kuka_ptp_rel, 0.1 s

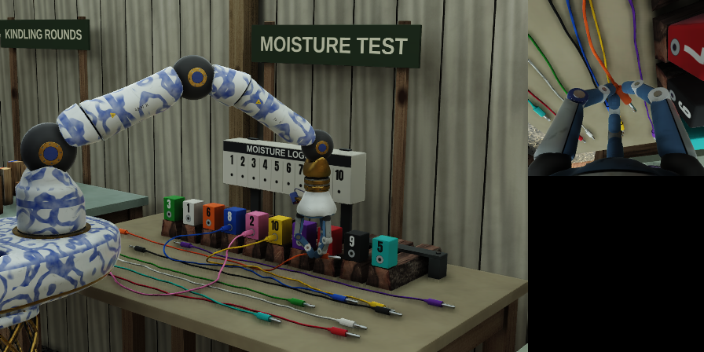R joints 31 58 -4 67 4 54 12, 554 -329 863, 0 -1 -100, 68 -73 1, 7, tips 0 -9 146, 14 10 147, -8 1 143. Torso joints 564. Base. Camera -884 -1360 1364, 76 63 -18, 64 -77 1

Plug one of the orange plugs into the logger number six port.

PTP_REL {A1 -0.39, A2 -1.52, A3 0.81, A4 0.98, A5 -0.72, A6 0.86, A7 -2.40}
GRIP(0.0)
